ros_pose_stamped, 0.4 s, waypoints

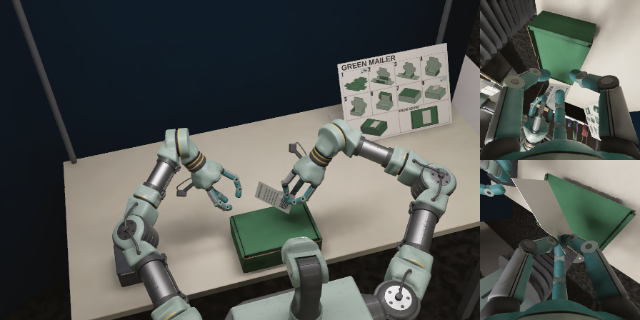R 499 -133 203, -3 54 -84, -19 -83 -53, 0, tips 0 -6 146, 6 4 147, -6 2 145. L 548 33 200, -28 -48 -83, 71 47 -52, 36, tips 0 26 147, 22 -13 146, -23 -13 146. Base. Camera -491 229 1409, 69 -16 -70, -26 -96 -4
right_pose: {position: {x: 0.4991, y: -0.1326, z: 0.2032}, orientation: {x: -0.955, y: 0.088, z: 0.043, w: 0.281}}
right_gripper: {position: 0.0000}
right_thumb: {thumb_x: 0.0000, thumb_y: -0.0064, thumb_z: 0.1460}
right_index: {index_x: 0.0059, index_y: 0.0041, index_z: 0.1471}
right_middle: {middle_x: -0.0057, middle_y: 0.0022, middle_z: 0.1453}
left_pose: {position: {x: 0.5484, y: 0.0331, z: 0.2003}, orientation: {x: -0.423, y: -0.858, z: 0.292, w: 0.021}}
left_gripper: {position: 0.0361}
left_thumb: {thumb_x: 0.0000, thumb_y: 0.0260, thumb_z: 0.1465}
left_index: {index_x: 0.0223, index_y: -0.0128, index_z: 0.1464}
left_middle: {middle_x: -0.0228, middle_y: -0.0133, middle_z: 0.1463}
base: {forward: 0.0000, left: 0.0000, turn_left: 0.000}

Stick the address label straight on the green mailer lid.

right_pose: {position: {x: 0.4866, y: -0.1257, z: 0.2039}, orientation: {x: -0.909, y: 0.225, z: 0.078, w: 0.343}}
right_gripper: {position: 0.0194}
right_thumb: {thumb_x: 0.0000, thumb_y: 0.0123, thumb_z: 0.1343}
right_index: {index_x: -0.0189, index_y: -0.0112, index_z: 0.1272}
right_middle: {middle_x: 0.0157, middle_y: -0.0096, middle_z: 0.1279}
left_pose: {position: {x: 0.5428, y: 0.0419, z: 0.1948}, orientation: {x: -0.354, y: -0.922, z: 0.152, w: 0.025}}
left_gripper: {position: 0.0362}
left_thumb: {thumb_x: 0.0000, thumb_y: 0.0260, thumb_z: 0.1466}
left_index: {index_x: 0.0225, index_y: -0.0128, index_z: 0.1463}
left_middle: {middle_x: -0.0229, middle_y: -0.0133, middle_z: 0.1462}
base: {forward: -0.0001, left: 0.0001, turn_left: 0.000}
